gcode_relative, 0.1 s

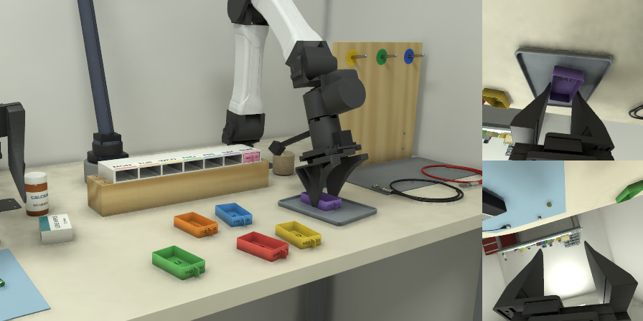R 361 -298 103, 88 9 -48, -4 99 10, 75. L 373 271 17, 36 0 -93, 1 100 0, 40. Camera 1088 -423 328, -79 56 -24, 57 82 2

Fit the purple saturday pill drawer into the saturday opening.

T2 G91 G1 X0.0 Y0.0 Z0.0 A0.0 B0.0 C0.0 S30.5
